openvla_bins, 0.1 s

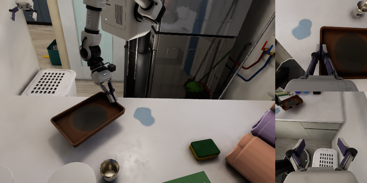R -621 -392 897, 11 96 -24, -98 7 -17, 96. L -108 32 716, 41 90 15, -68 41 -61, 3. Camera 1475, 8 -78 -62

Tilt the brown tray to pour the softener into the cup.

128 128 128 128 128 128 255 128 127 124 128 122 122 0
